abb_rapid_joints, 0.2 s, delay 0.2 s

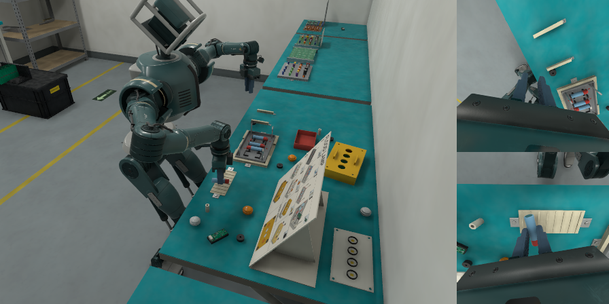R joints 106 59 -120 132 -95 72 59, 332 -218 51, 2 0 -100, -23 97 0, 17. L joints 129 101 -114 135 -84 104 -92, 272 378 150, 1 -1 -100, 79 -62 1, 22. Torso joints 335. Base. Camera 644 -1100 826, -25 78 -57, 95 32 2
T_ROB_R: MoveAbsJ [106.3,58.6,-119.9,132.2,-95.3,72.3,58.9], vmax, fine, tool0;
T_ROB_R: g_MoveTo 16.6;
T_ROB_L: MoveAbsJ [129.4,100.5,-114.4,135.0,-84.5,104.1,-91.5], vmax, fine, tool0;
T_ROB_L: g_MoveTo 21.6;
Set_torso [335.1];
Set_base [0.0,0.0,0.0];

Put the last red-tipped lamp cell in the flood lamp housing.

T_ROB_R: MoveAbsJ [108.4,45.5,-115.0,128.9,-87.8,72.8,35.8], vmax, fine, tool0;
T_ROB_R: g_MoveTo 0.0;
T_ROB_L: MoveAbsJ [129.3,100.6,-114.5,135.0,-84.5,104.0,-91.5], vmax, fine, tool0;
